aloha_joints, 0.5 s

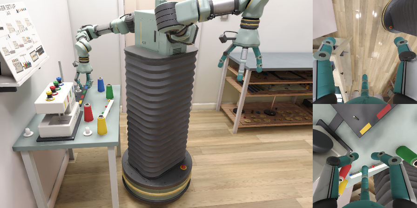R joints 60 61 -79 127 99 -103 -68, 380 -281 149, 6 0 -100, -96 26 -5, 36, tips 0 -26 146, 23 13 146, -22 13 147. L joints 107 24 65 110 24 127 86, 163 586 443, 0 0 -100, 0 -100 0, 142, tips 0 82 147, 71 -41 147, -71 -41 147. Torso joints 405. Base. Camera 930 957 698, -61 -65 -46, -74 67 3
[1.862, 0.417, 1.127, 1.919, 0.419, 2.214, 1.493, 1.00, 0.000, 0.082, 0.147, 0.071, -0.041, 0.147, -0.071, -0.041, 0.147, 1.056, 1.058, -1.376, 2.209, 1.724, -1.794, -1.179, 0.25, 0.000, -0.026, 0.146, 0.023, 0.013, 0.146, -0.022, 0.013, 0.147, 0.405, 0.000, 0.000, 0.000]

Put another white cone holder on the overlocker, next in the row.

[1.863, 0.418, 1.127, 1.920, 0.419, 2.214, 1.492, 1.00, 0.000, 0.082, 0.147, 0.071, -0.041, 0.147, -0.071, -0.041, 0.147, 1.182, 0.669, -1.489, 2.071, 1.783, -1.935, -0.780, 0.26, 0.000, -0.026, 0.146, 0.023, 0.013, 0.146, -0.023, 0.014, 0.146, 0.405, 0.000, 0.000, 0.000]
